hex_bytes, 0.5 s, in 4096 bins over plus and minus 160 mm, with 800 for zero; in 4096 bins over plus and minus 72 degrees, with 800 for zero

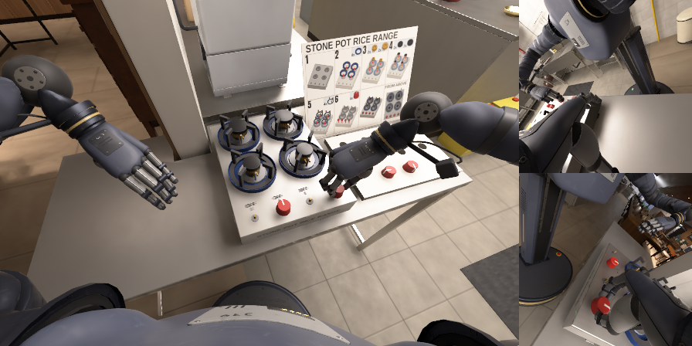R 194 427 259, -2 100 3, -96 -1 -26, 24, tips 15 26 124, 24 65 125, 6 66 125, -10 43 56, -22 42 51. L -254 367 222, -1 100 0, -85 -1 53, 96, tips 15 31 112, 21 -124 112, 4 -125 113, -12 -125 109, -29 -121 89. Base. Camera 527, 0 82 58, 100 0 0

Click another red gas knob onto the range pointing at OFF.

8107FC8D6800800800E7A800800800800800800800800800800800800800800800800800800800800800000800800800800800800800800800800800800800800800800800800
